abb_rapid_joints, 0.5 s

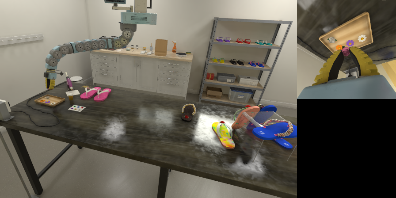R joints 10 30 -23 -1 2 -23 -15, 781 341 1010, 20 21 -96, -77 64 -2, 17. Torso joints 343. Base. Camera 182 1690 1589, -16 -87 -46, -99 15 4
MoveAbsJ [9.7,29.7,-23.2,-0.9,2.5,-23.1,-14.5], vmax, fine, tool0;
g_MoveTo 16.6;
Set_torso [342.7];
Set_base [0.0,0.0,0.0];

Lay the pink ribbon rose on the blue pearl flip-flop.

MoveAbsJ [16.0,31.7,-27.7,2.5,5.5,-27.8,-5.4], vmax, fine, tool0;
g_MoveTo 12.8;
